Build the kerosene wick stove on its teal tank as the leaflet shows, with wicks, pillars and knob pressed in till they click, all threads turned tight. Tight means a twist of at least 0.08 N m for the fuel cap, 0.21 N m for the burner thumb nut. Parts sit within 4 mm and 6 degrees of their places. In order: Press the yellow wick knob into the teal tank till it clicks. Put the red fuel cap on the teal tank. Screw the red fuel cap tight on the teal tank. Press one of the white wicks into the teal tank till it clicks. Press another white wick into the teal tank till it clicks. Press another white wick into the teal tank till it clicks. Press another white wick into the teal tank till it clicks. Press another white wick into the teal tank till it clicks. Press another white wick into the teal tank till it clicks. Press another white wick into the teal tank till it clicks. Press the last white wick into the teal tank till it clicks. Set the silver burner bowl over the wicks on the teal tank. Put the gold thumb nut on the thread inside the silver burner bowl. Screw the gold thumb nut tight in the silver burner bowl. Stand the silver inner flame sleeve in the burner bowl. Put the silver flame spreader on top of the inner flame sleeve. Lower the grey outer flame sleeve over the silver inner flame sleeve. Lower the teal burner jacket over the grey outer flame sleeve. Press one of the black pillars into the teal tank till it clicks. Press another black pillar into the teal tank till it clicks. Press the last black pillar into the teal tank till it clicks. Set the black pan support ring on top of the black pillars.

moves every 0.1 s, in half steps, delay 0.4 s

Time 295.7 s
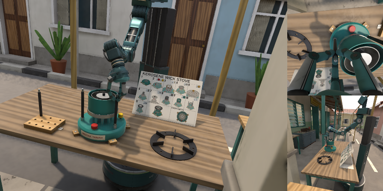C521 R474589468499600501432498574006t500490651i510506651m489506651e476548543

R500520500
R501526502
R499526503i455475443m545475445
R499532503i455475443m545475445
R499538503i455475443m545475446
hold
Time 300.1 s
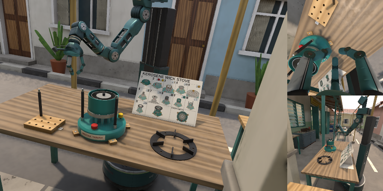C521 R405576515501600500518500598023t500480652i517510652m483510652e449555569

R467500523501510502500
R485500510
R495500503
R500500500
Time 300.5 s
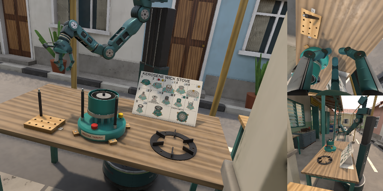C521 R387576528501600500539500592023t500480652i517510652m483510652e441553574

hold
hold
hold
B501500504
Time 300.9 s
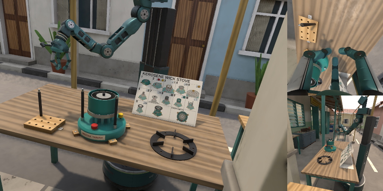C521 R382576531500600500544500590023t500480652i517510652m483510652e439552575

B505500517
B510500535
R501502494 B515501552
R500502493500500500500 B519501564
R501502493 B521501570
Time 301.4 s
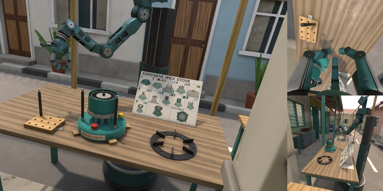C521 R383576530500600500543500590023t500480652i517510652m483510652e439552575

B521501570
B519501565
B516501554
R501498504 B512501539
